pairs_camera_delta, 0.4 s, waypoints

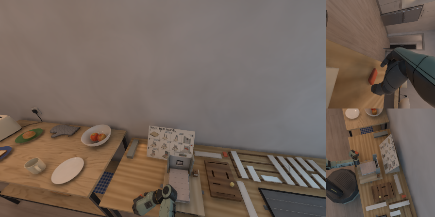R -155 619 730, -49 32 81, -72 38 -58, 47, tips 20 11 149, 20 102 150, 8 52 89, -14 49 80. Base. Head -30 33. Camera 957, 0 -84 -55

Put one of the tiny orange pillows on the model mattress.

position x=-7 y=+15 z=+19 rotation rx=+0.1 ry=+1.1 rz=+0.7 grip=-1 thumb thumb_x=+0 thumb_y=+0 thumb_z=+0 index index_x=-1 index_y=+0 index_z=+0 middle middle_x=+0 middle_y=+0 middle_z=+0 ring ring_x=+0 ring_y=+0 ring_z=+0 | base forward=+0 left=+0 turn_left=+0.0
